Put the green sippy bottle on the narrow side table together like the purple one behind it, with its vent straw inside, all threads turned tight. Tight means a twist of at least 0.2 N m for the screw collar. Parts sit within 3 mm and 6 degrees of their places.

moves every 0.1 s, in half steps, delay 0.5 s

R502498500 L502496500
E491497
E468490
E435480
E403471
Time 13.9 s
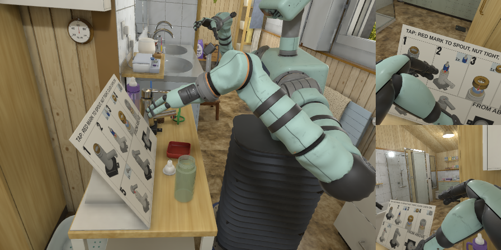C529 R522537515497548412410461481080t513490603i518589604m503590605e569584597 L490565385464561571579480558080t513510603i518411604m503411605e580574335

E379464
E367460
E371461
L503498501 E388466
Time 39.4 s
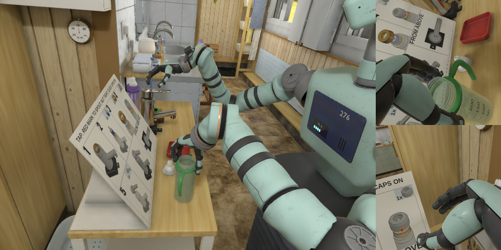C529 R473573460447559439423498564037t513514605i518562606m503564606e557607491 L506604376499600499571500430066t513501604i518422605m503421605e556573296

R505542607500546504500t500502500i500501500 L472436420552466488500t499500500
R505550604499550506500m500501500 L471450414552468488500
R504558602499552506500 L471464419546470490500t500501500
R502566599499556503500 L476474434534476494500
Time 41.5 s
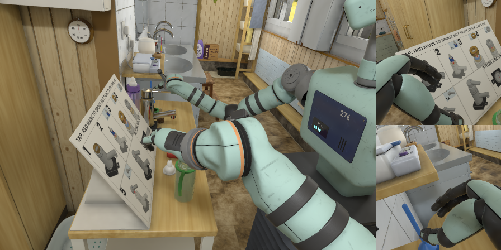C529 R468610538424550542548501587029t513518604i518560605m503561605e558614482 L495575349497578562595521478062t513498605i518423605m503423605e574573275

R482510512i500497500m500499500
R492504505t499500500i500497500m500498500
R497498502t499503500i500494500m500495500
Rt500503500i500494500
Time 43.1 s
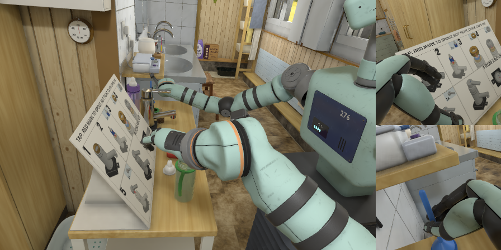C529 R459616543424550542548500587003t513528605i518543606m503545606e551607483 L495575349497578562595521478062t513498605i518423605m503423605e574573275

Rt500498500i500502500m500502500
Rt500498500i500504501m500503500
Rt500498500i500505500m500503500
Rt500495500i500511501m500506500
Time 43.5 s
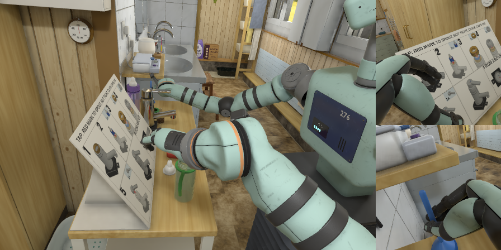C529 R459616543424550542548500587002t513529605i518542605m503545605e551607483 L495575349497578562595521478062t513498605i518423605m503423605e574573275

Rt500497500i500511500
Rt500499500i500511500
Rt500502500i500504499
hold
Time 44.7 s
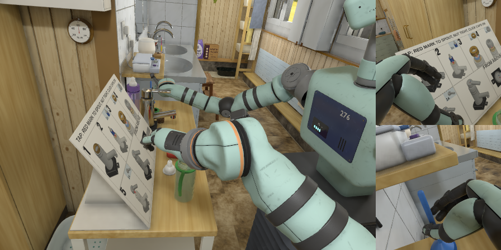C529 R460616543424550542548500587015t513525605i518553605m503553605e552607483 L495575349497578562595521478062t513498605i518423605m503423605e574573275

Rt500501500i500494500m500500499
R502496499t500505498i500498499m500498499
Rt501509497i500496498
Ri499496497
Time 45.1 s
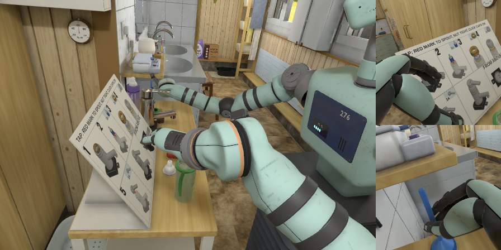C529 R460617543424550542548500587005t513530605i518548605m503549605e552608483 L495575349497578562595521478062t513498605i518423605m503423605e574573275

Ri500498498
Rt500509497
hold
Rt500507498i499496499m501497499
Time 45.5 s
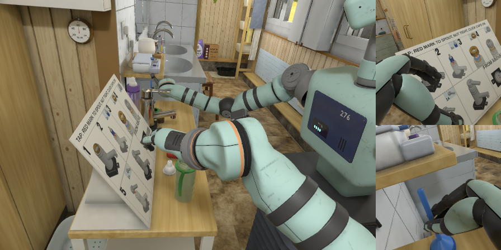C529 R460617543424550542548500587003t513531606i518546607m503547605e552607483 L495575349497578562595521478062t513498605i518423605m503423605e574573275

L503496501502500499500
R503492498 L504498507509498496500
R508486497 L504500514519496492500
R516474492501498502500 L508500523532492487500
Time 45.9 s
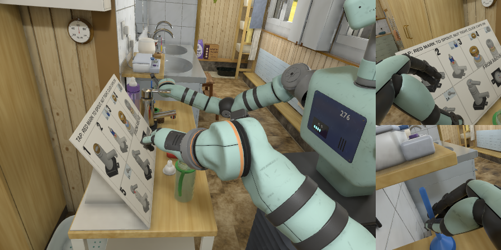C529 R460617543424550542548500587002t513533605i518547606m503548606e552607483 L495575349497578562595521478062t513498605i518423605m503423605e574573275

R525462486499494503500 L513502535547490481500e507552510
R539448482497484507500 L518504546561488477500
R549436480495472510500e557534525 L519508552571484473500
R559428476494458516500e574532540 L520506556574484471500
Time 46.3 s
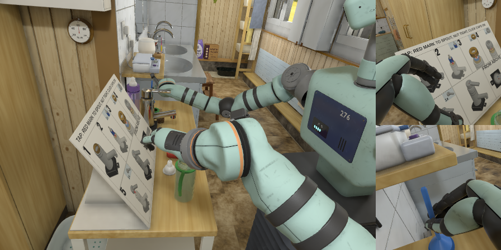C529 R460616543424550542548500587002t513532605i517546606m504548606e552608483 L495575350498575566596520480062t513498605i518423605m503423605e574575276

R563424471491448523500e584526546 L519504559574484471500
R562424460490440528500e588516548 L515502560570484472500
R558424446491438530500e588508548 L511500557566486474500
R553426435491440530500 L506496546554488480500
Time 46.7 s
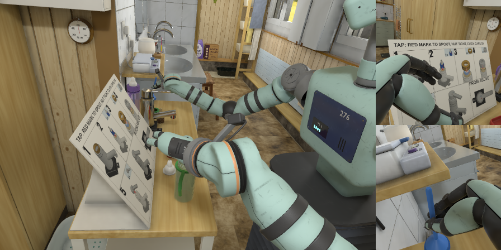C529 R467607540419548534540503592002t513532605i517546606m504548606e561615486 L497575359501543590599510495062t513498604i518424605m503423605e577588278

R548432426489442531500 L502494532538490485500
R542438418487446532500 L502494518522494490500
R538442411486450530500 L503496508511498495500
R532446403485454529500
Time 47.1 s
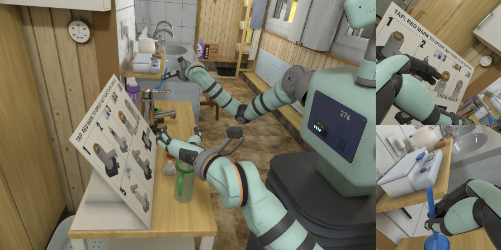C529 R479591531406534495500513599002t513532605i517546606m504548606e581619496 L500575373493491599599487506062t513498604i518424605m503423605e580609292

R529452401484456527500
R525460398483458525500
R521464396483462525500
R518466391482464524500
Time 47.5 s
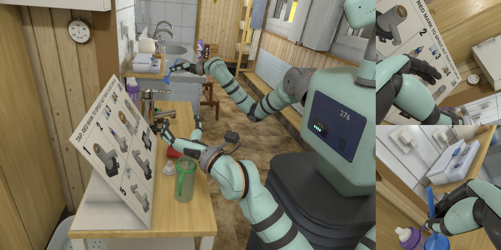C529 R489577513411510455457516589002t513532605i517546606m504548606e593619501 L500573379485467593597476507062t513498604i518424605m503423605e582620305

R514470389481464519500e477522465
R510476386480464517500
R507480386480466517500
R503484384481466515500
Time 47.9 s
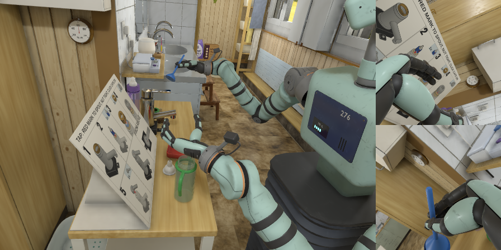C529 R496567490430488430429514569002t513532605i517546606m504548606e596622498 L500573379485466593597475507062t513498604i518424605m503423605e582620305

R500488383480466510500e461520444
R498494382481466508500e461518437
R493500383481468508500
R491504387482468505500
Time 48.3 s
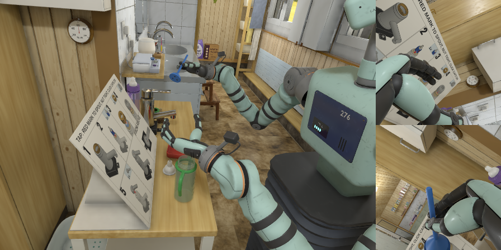C529 R499561465453468418412511546002t513532605i517546606m504548606e590627489 L500573380485466593597475507062t513498604i518424605m503423605e582620305

R487510392484468501500
R486514404486472497500e470502453
R487514420488476496500e475502457
R490512440492482498500
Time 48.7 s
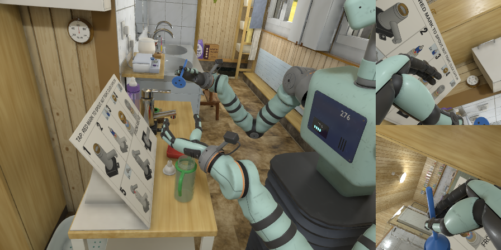C529 R500559439477453415403508522002t513532605i517546606m504548606e583632475 L500573379485466593597475507062t513498604i518424605m503423605e582620305

R493508459496488498500
R496504479496492498500
R501502490t499506498i500496498
R502498496
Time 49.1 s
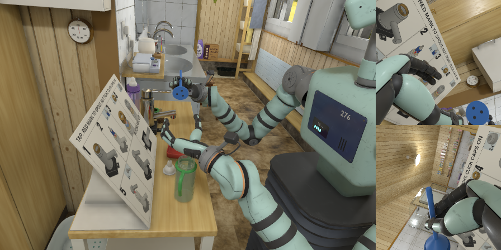C529 R497562417495442418400509499002t513532605i517546606m504548606e577632465 L500573379485466593597475507062t513498604i518424605m503423605e582620305

Rt499505498i500497498
Ri500498499
hold
L503496501
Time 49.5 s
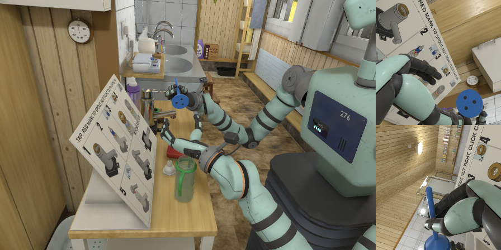C529 R496564409502439421401510490002t513532605i517546606m504548606e576632462 L500573379485466593597475507062t513498604i518424605m503423605e582620305

L503488508494498499500
L501476513487498499500
L501466523480498499500
L498462534476496496500t500498500i500502500m500502500
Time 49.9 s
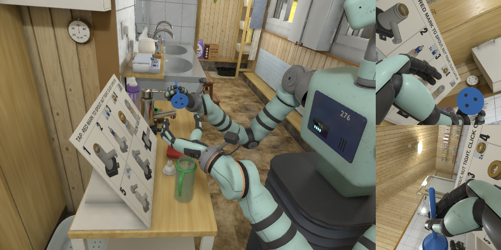C529 R496564409502439421401510490002t513532605i518546605m504548606e575632462 L500573379485466593597475507062t513498604i518424605m503423605e582620305

L497470540483496496500t500496500m500501500
L496480538492498498500t500498500m500502500
L500486529t500495500i500504500m500505500
L501492516t500495500i500505500
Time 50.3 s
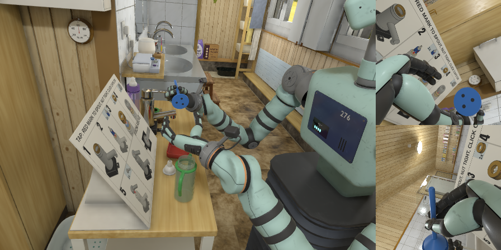C529 R496564409502439421401510490002t513532605i518546605m504548606e575632462 L500571382484473595596475509062t513498604i518424605m503423605e578618307

L500496507m500505500
Lt500496500i500505500m500505500
L503496501t500496500i500505500m500505500
Lt500496500i500505500m500505500
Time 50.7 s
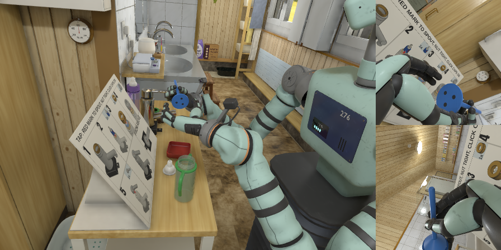C529 R496564409501439421401511490002t513532605i518546605m504548606e575632462 L499566390481483597596474514058t513495604i518425605m503425605e571615314

Lt500496500i500505500m500505500
Lt500496500i500505500m500505500
Lt500501500i500505500m500505500
Lt500498500i500501500m500501500
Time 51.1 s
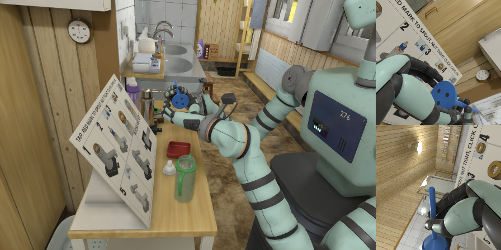C529 R496564409502439421401511490002t513532605i518546605m504548606e575632462 L498565392481483597596474514046t513490605i518431605m503431605e571615315

Lt500494499i500502499m500500499
hold
Rt500504499i500498500 Lt500492499i500503499m500502499
R503496501500498500500t500501500i500499500m500499500 Lt500494500i500504500
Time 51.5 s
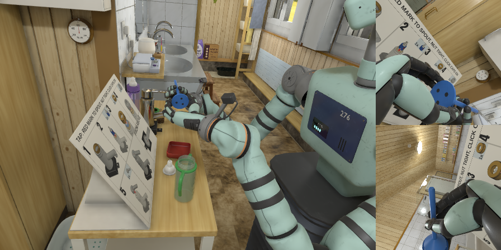C529 R496564409502439421401510490002t513532605i518546605m504548606e575632462 L498565392481483597596474514039t513488605i518437606m503436606e571615315

R503498501502498499500t500499500i500501500m500501500
Rt500499500
Rt500498500i500502500m500502500
R502498503t500498500i500503500m500503500
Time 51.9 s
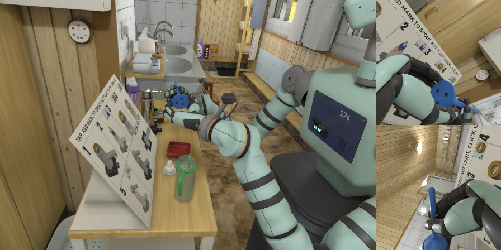C529 R496564409502439421401511490002t513532605i518546605m504548606e575632462 L498565392481483597596474514037t513487604i518437605m503436605e571615315

R502504511t500494500i500506500m500506500
R501516523504500502500t500489499i500511500m500510499
R501528538512500504500t500499499i500501500m500500499 L504498500498500501500
R500542548528498506500t500496500i500503500m500502500 L504496495491504504500
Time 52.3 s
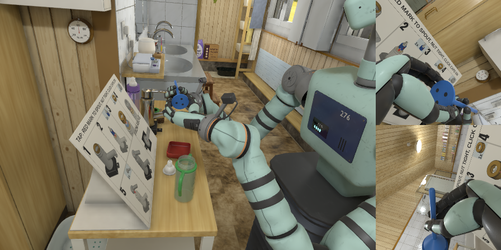C529 R496564409502440420401511489005t513531605i518548605m504549606e575632463 L498565392481483597596474514037t513486605i518437605m503436605e571615315

R499554553543498508500t500493500i500507500m500506500 L503494491481508508500
R494564547557496511500e497470573 L503494486467516512500
R492570532571494514500e487460573 L506492480455522515500
R490576514578494514500e479454566 L508488471442526521500
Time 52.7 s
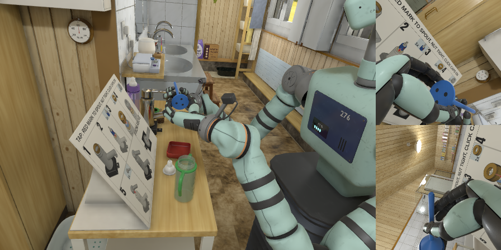C529 R496567413502442419401510490019t513524605i518555605m504556606e577632468 L498565392481483597596474514036t513486605i518437605m503437605e571615315

R491580497580494513500e473456553 L511486469433532525500e471388440
R492578481577494512500e469460537 L514486470430534524500e472392461
R495574470575494513500e464466521 L514484474430532524500e474398479
R498564463567496511500e464472507 L515486479428532525500e475404495
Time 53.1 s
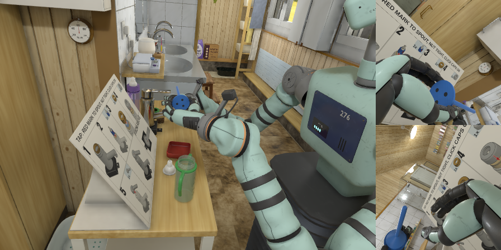C529 R495582423508475403401507490031t512518605i518561606m504561606e577626484 L499565390491502600598483510036t513486605i518437605m503437605e566602302

R502550463556496509500e463478495 L516490480428534525500e477412508
R504534469543498508500 L515494486428534525500
R504520476528498506500 L513500491430532524500
R503508486514498503500 L513502494436528522500
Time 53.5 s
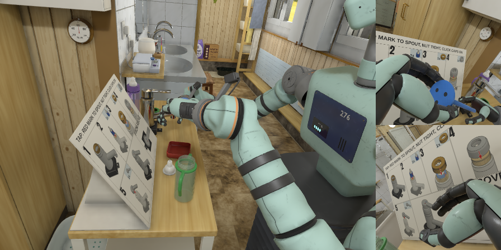C529 R492602422512534407401502488033t513516604i518563606m504562606e571617492 L502565383508550586600501490036t513486605i518437605m503437605e560579292

R503502493506500501500 L511506498444524520500
R503498498503500501500 L507506500458520516500
L506504501472514511500
L504502500484506505500
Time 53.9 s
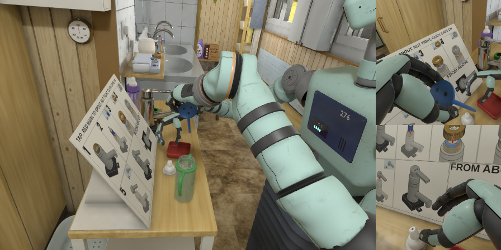C529 R492614415510568427401500486033t512516604i518563606m504562606e565614491 L504565378512589544593506463036t513486605i518438605m503437605e556561295

hold
hold
Lt501495499m500502500
R503498498 L502500499
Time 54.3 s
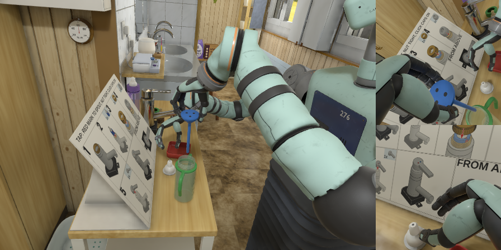C529 R492615414510571430401500486033t512516604i518563606m504562606e565614491 L506568377503600506584500446036t513486605i518438605m503437605e553553300

R502504492 L503514501
R502512482t500503500i500497500m500497500 L504534500
R505524471499502498500t500504500m500499500 L504566500502500499500
R505530463t501506499i500496499m500498499 L503588498e503572493
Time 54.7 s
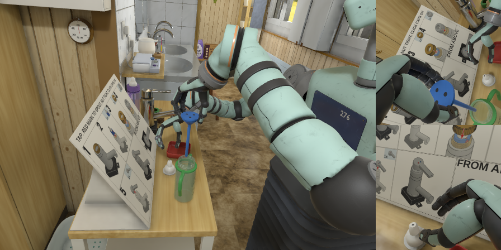C529 R492615414510571430401500486033t512516604i518563606m504562606e565614491 L506568377502600501583499444036t513486605i518438605m503437605e553552301

R506528465t500501500i500499500m500499500 L503594498
R506522472t500504499i500497499m500497499 L502586499
R505514485t500500501i500499500m500498500 L503562501
R505506492t500503500i500496500m500495500 L504534500
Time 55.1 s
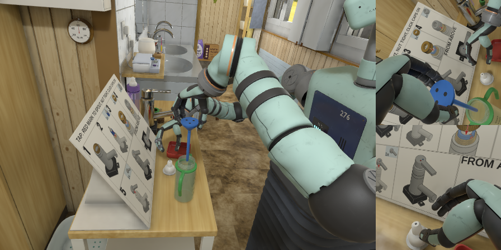C529 R492619410510571430401500486030t513518604i518561606m504561605e565616488 L506577377503600502583499445036t513486604i518438605m503437605e553558300

Rt500503501 L504514500
Rt500504500i500496500m500496500 L503504501
Rt500504500i500496500m500495500 L502500499
Rt500505500i500496500m500495500
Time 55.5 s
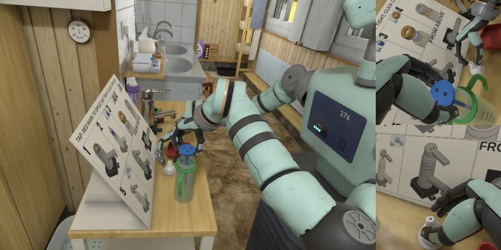C529 R493625405510571430401501487024t513522604i518558605m504559605e566620483 L506596377503600502583499445036t513486604i518438605m503437605e555571299

Rt500505500i500496500m500495500
Rt499500500i500496500m500501500
Ri500496500
Ri500495500
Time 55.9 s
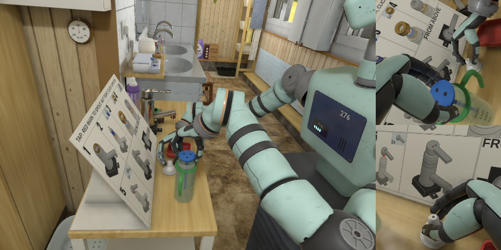C529 R493625404510571430401501487016t513525605i518554605m504554605e566620483 L506598377503600502583499445036t513486604i518438605m503437605e555573298

Rt500505499i500499500m500498500
Rt501508498i500499499m500497499
Lt500496499m500501500
Ri500498499 L502500499500502500500t500499500i500501500
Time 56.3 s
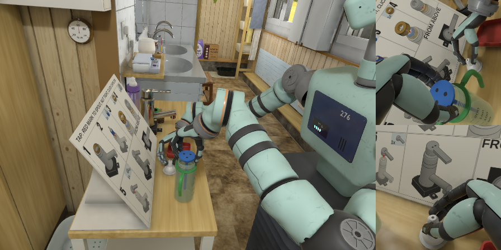C529 R493625404510571430401500487014t513525605i518550605m504553606e566620483 L506598377503600502583499445036t513486604i518438605m503437605e555573298

Rm500497499 L502502499t500501500i500499500m500499500
Rt500505499 L503504501t500501500i500498500m500498500
L503504501t500502500i500498500m500497500
L502506499t500502500i500497500m500496501
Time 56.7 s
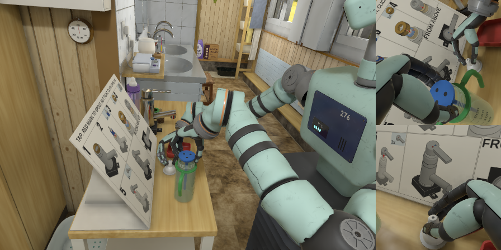C529 R493625404510571430401500487012t513527605i518550605m504553606e566620483 L506598377503600502583499444036t513486604i518438605m503437605e555573298

Lt500506500i500493500m500492501
Lt500506500i500492500m500488502
Lt500504500m500487502
Lm500488502
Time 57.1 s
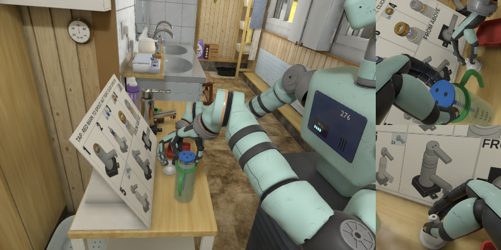C529 R493625404510571430401500487012t513527605i518550605m504553606e566620483 L506598377502600502583499444039t513488604i518436605m503437604e555573298

Ri499497499
hold
Rt500506499 Lm500503500
Rt500507498i500497499m500497499 Lm500505500
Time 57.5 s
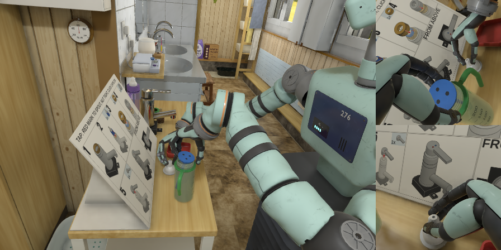C529 R493625404510571430401500487012t513527605i518550605m504553606e566620483 L506598377502600502583500444052t513494604i518428606m503429604e555574298

Lm500505500
Lm500503500
hold
R502494499 L502494499
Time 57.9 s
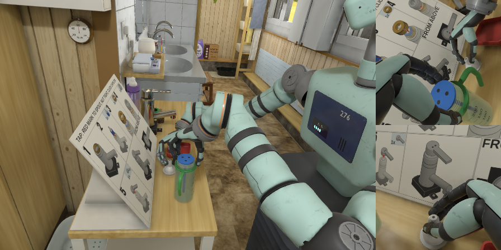C529 R493625404510571430401500487012t513527605i517549605m504553605e566620483 L506600377503600502583499444057t513494604i518427605m503422605e555574298

R502488499 L502488499
R503472498 L500480493503500498500
R506454498503498501500 L497472485508496495500t500501500i500499500m500499500
R511430491504494500500 L490472466521490491500t500507500i500494500m500494500
